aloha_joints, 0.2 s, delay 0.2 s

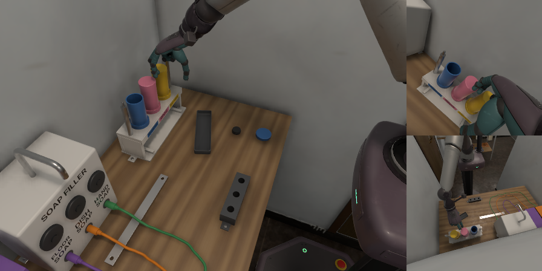R joints 16 50 -10 77 57 32 -76, 676 -174 242, 0 0 -100, 98 18 1, 77, tips 15 1 124, 23 92 126, 6 92 125, -10 40 65, -22 40 58. Torso joints 820. Base. Camera 309 440 735, 27 -63 -73, -92 -39 0
[0.285, 0.879, -0.178, 1.351, 1.001, 0.552, -1.324, 0.80, 0.015, 0.001, 0.124, 0.023, 0.092, 0.126, 0.006, 0.092, 0.125, -0.010, 0.040, 0.065, -0.022, 0.040, 0.058, 0.820, 0.000, 0.000, 0.000]

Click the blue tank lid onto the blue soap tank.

[0.576, 0.808, 0.036, 1.669, 1.206, 0.428, -1.810, 0.80, 0.015, 0.001, 0.124, 0.023, 0.092, 0.126, 0.006, 0.092, 0.125, -0.010, 0.041, 0.066, -0.021, 0.040, 0.059, 0.820, 0.000, 0.000, 0.000]
